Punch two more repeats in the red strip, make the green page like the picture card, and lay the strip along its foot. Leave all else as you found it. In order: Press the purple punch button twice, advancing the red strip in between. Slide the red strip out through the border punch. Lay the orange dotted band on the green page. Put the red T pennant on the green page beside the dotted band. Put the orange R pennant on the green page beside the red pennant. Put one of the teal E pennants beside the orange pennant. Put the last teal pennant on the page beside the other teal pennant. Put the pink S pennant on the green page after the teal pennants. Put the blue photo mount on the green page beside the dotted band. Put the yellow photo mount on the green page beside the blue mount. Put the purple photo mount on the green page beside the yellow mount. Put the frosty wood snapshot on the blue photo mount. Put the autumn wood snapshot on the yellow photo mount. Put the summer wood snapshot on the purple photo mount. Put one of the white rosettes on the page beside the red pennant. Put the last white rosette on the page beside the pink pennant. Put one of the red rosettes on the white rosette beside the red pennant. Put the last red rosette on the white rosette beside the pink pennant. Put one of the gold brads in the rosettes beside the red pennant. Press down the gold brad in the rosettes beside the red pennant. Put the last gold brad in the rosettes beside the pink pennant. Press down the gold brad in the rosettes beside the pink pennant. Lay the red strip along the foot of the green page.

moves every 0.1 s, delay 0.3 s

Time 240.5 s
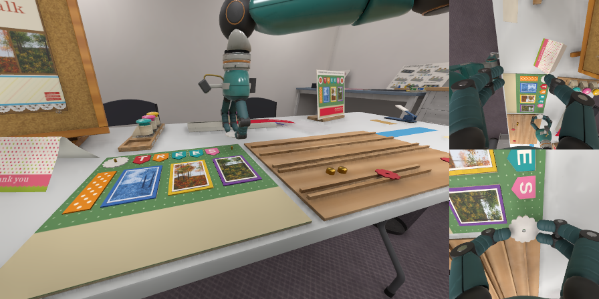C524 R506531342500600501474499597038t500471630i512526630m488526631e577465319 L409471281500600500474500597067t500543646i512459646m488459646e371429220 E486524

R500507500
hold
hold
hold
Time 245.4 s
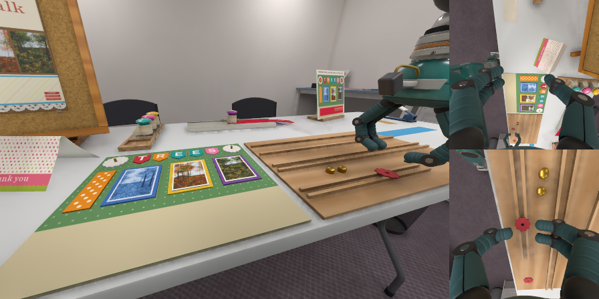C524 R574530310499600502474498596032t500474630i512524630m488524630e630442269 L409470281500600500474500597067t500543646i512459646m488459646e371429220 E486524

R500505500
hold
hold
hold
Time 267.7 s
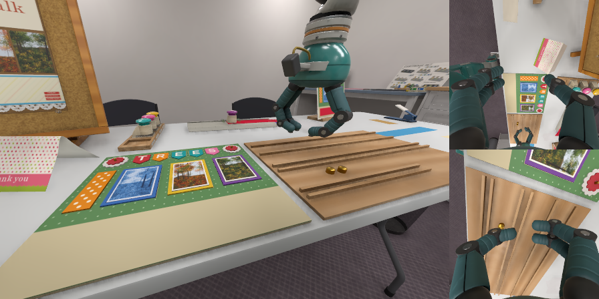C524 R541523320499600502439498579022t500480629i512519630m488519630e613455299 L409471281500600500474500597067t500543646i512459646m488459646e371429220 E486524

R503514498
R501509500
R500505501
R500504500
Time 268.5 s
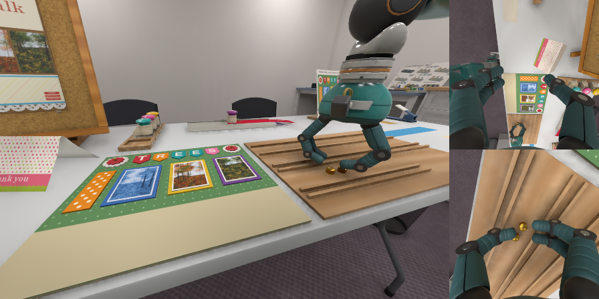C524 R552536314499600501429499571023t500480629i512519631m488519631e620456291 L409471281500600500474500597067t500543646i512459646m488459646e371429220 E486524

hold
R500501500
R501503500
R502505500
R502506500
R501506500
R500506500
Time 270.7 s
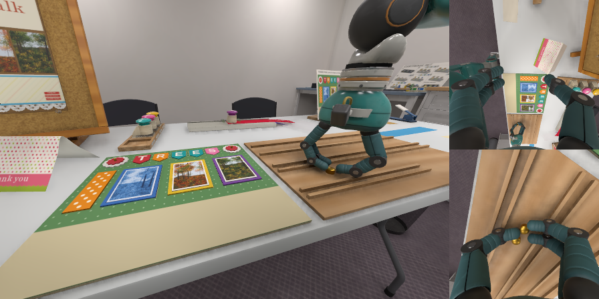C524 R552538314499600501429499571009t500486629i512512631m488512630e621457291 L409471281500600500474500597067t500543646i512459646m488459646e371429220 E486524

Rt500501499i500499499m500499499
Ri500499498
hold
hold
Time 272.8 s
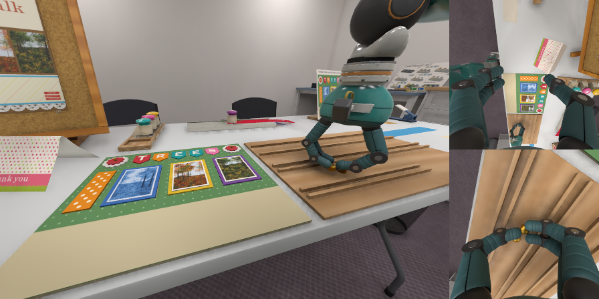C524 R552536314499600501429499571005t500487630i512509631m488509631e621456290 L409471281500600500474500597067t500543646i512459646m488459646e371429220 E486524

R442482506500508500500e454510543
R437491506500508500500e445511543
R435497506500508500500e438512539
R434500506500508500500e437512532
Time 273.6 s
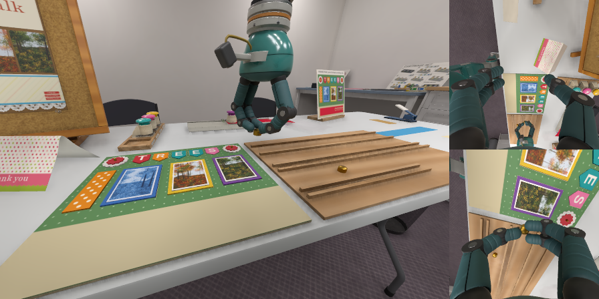C524 R512520317500600501445499584005t500487630i512509631m488509630e587461316 L409471281500600500474500597067t500543646i512459646m488459646e371429220 E486524

R436501506501508501500e437503500
R434500507501508501500e435501494
R434502507501508501500e434500488
R436507506501507500500
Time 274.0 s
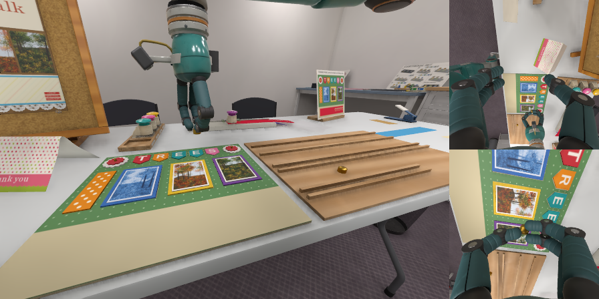C524 R483520320500600501455499589005t500487630i512509631m488509630e558463321 L409471281500600500474500597067t500543646i512459646m488459646e371429220 E486524

R442513506501507501500
R451520505501506501500
R467523504501505501500
R481523503501504501500
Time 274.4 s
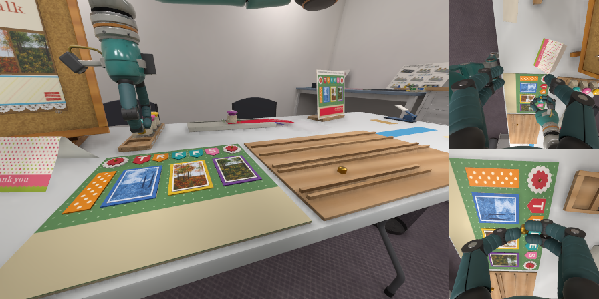C524 R455521322501600501466499594005t500487630i512509631m488509630e529464316 L409471281500600500474500597067t500543646i512459646m488459646e371429220 E486524

R493519502
R498513501
R500509501
R500507501
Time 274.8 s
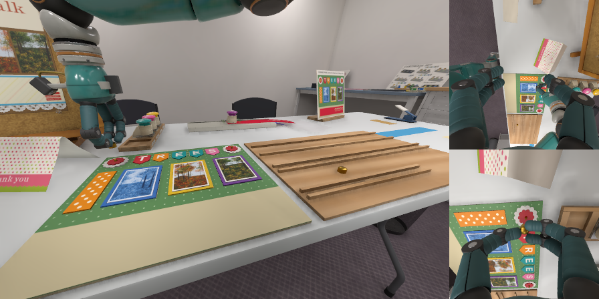C524 R440530323501600501474499597005t500487630i512509631m488509630e512469307 L409471281500600500474500597067t500543646i512459646m488459646e371429220 E486524

hold
R500501500
hold
hold
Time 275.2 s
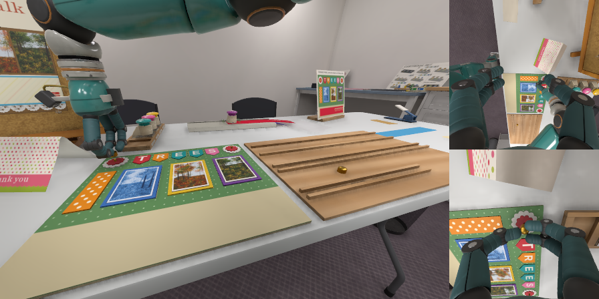C524 R439535324500600502474498597005t500487630i512509631m488509630e512472306 L409471281500600500474500597067t500543646i512459646m488459646e371429220 E486524

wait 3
R500501500
R499502500
R499504500
R500505500
R500506499
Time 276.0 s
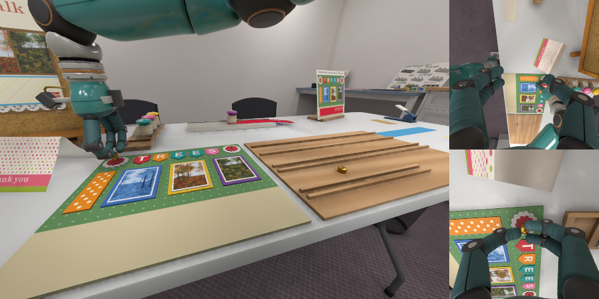C524 R439535324500600502474498597005t500487630i512509631m488509630e512472306 L409471281500600500474500597067t500543646i512459646m488459646e371429220 E486524

R500505499
R500504500
hold
R500500500
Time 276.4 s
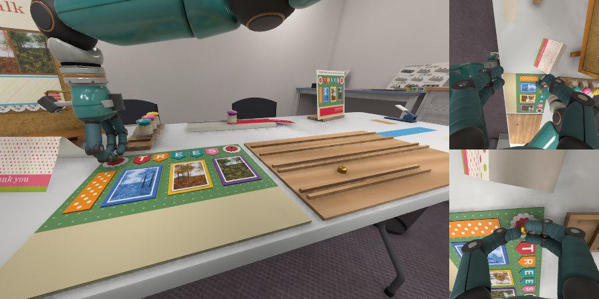C524 R439537324500600502474498597005t500487630i512509631m488509630e511473306 L409471281500600500474500597067t500543646i512459646m488459646e371429220 E486524

hold
hold
hold
hold
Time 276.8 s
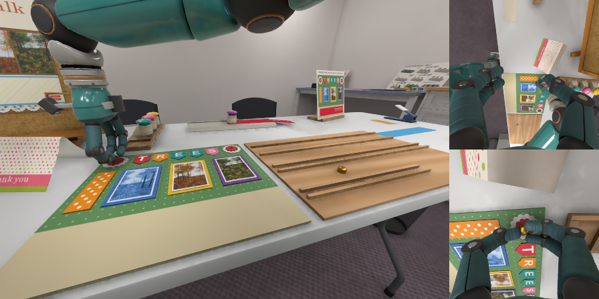C524 R439537324500600502474498597005t500487629i512509631m488509630e511474306 L409471281500600500474500597067t500543646i512459646m488459646e371429220 E486524

hold
Rt500502499i500498499
Rt500500499i500500499m500501500
Rt500497500i500504500m500505500
Rt500495500i500507500m500507500
Ri500507501
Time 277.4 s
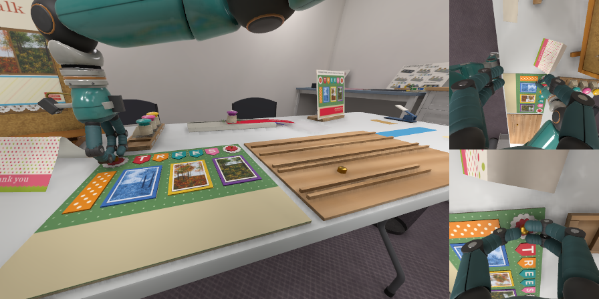C524 R439537324500600502474498597005t500487629i512509631m488509630e511474306 L409471281500600500474500597067t500543646i512459646m488459646e371429220 E486524

hold
Ri500502500
Rm500501500
hold
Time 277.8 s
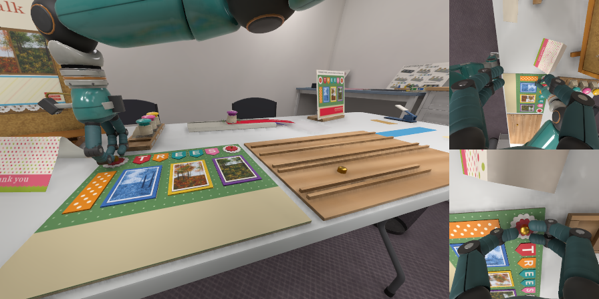C524 R439538324500600502474498597015t500483629i512515631m488515630e511474306 L409471281500600500474500597067t500543646i512459646m488459646e371429220 E486524

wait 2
R500498500
R500496500
R500494501
R500494502
R499496505
R498498508
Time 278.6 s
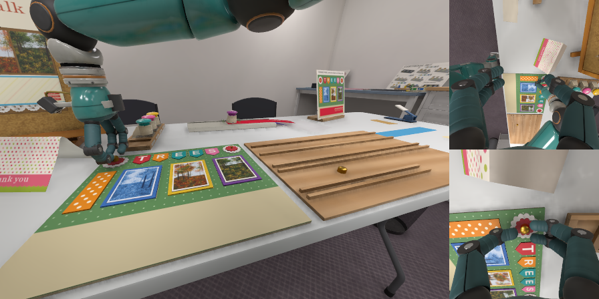C524 R439537324500600502474498597017t500482629i512516631m488516630e511473306 L409471281500600500474500597067t500543646i512459646m488459646e371429220 E486524

R497500508
R497501508
R498502505
R499504502
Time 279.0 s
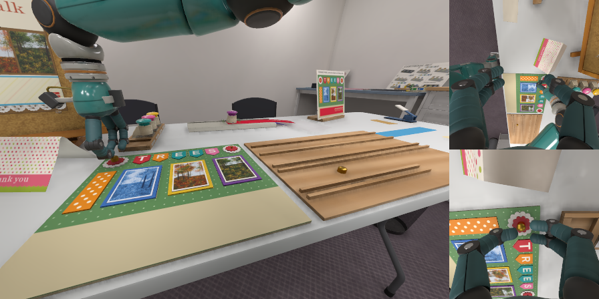C524 R438535326500600502474499597017t500482629i512516631m488516630e510472305 L409471281500600500474500597067t500543646i512459646m488459646e371429220 E486524

R500506501
R500507500
R500507500t500500501
R500508501
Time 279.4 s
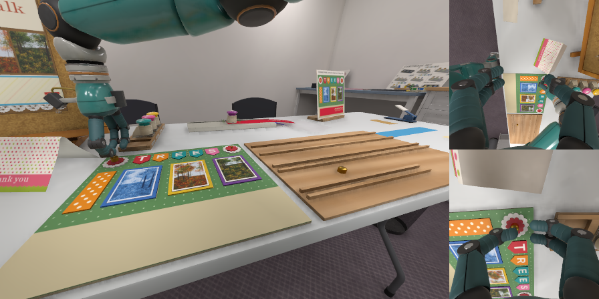C524 R437536328500600502474499597017t500482629i512516631m488516630e508473304 L409471281500600500474500597067t500543646i512459646m488459646e371429220 E486524

R500509501t500499503
R500510501
Rt500498504
Rt500498505
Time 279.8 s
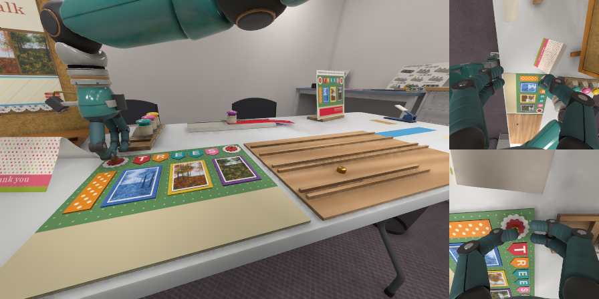C524 R437537328500600501474499597016t500483627i512516631m488516630e508473304 L409471281500600500474500597067t500543646i512459646m488459646e371429220 E486524

R500504502t500497506
R500500502
R500496501t500497506
R500494500t500497504
R500495500
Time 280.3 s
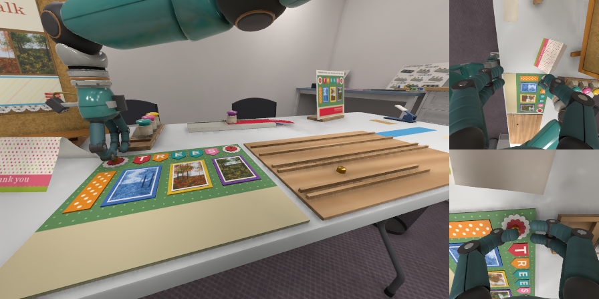C524 R437537328500600501474499597016t500484627i512516631m488516630e508474304 L409471281500600500474500597067t500543646i512459646m488459646e371429220 E486524

Rt500500499
Rt500501497
Rt500502497
Rt500501498
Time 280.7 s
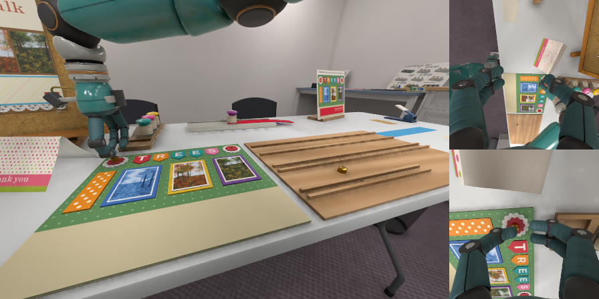C524 R437535328500600501474499597019t500481633i512516631m488516630e508472304 L409471281500600500474500597067t500543646i512459646m488459646e371429220 E486524

hold
R501498500t500497500i500503500m500503500
R501491500
R504482500500498500500t500498500
R518473498500492500500
R535468496500486500500e543483528
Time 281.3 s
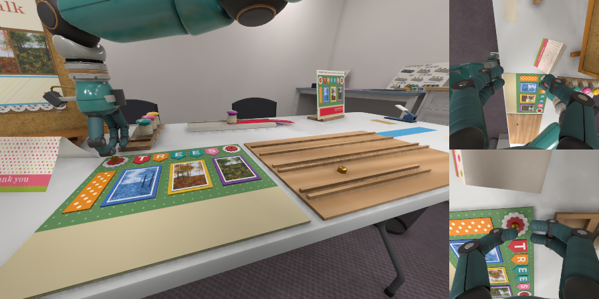C524 R438535328500600502474498597018t500482630i512517631m488517630e509472304 L409471281500600500474500597067t500543646i512459646m488459646e371429220 E486524

R551475495499483500500e557486530
R561485493499482500500e565493526
R565493492499481500500e568498520
R566499492499481499500e566501513
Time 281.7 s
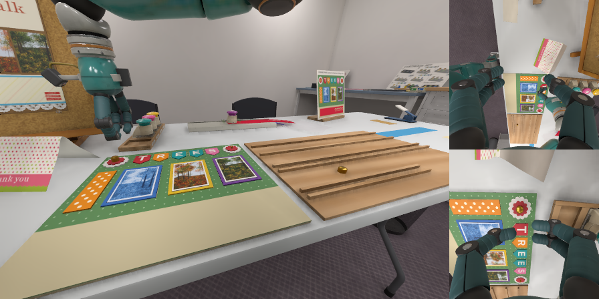C524 R445524327499600502464498593022t500480630i512519631m488519631e519467311 L409471281500600500474500597067t500543646i512459646m488459646e371429220 E486524

R567501492499481499500e566501507
R567500492499481499500e566499502
R566501492498481499500e565498496
R566501492498481499500
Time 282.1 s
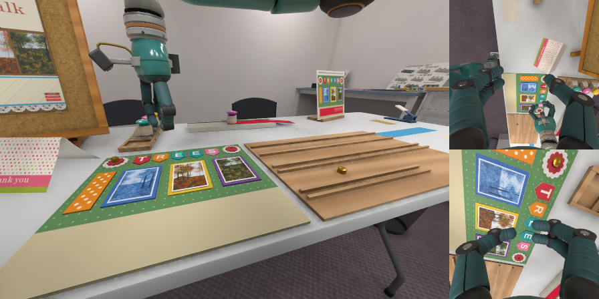C524 R472520324499600503440497580022t500480630i512519631m488519631e547465320 L409471281500600500474500597067t500543646i512459646m488459646e371429219 E486524

R566499493499481500500
R566501492499481499500
R566500492499481499500
R566501492499481500500
